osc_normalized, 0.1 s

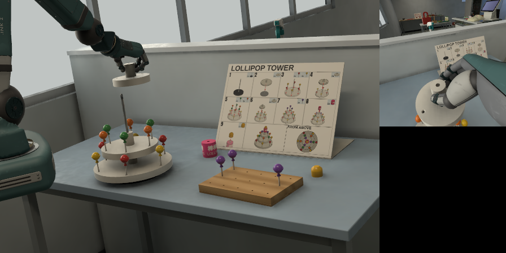R 463 348 342, 8 70 -71, 99 -11 0, 25, tips 15 26 124, 21 66 126, 4 66 125. Base. Camera 30 -1349 598, 32 91 -26, 92 -36 -13

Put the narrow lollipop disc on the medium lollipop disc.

[-0.050, 0.027, -0.024, -0.004, -0.005, 0.023, 0.80, 0.000, 0.000, 0.000, 0.000, 0.000, 0.000, 0.000, 0.000, 0.000, 0.000, 0.000, 0.000]
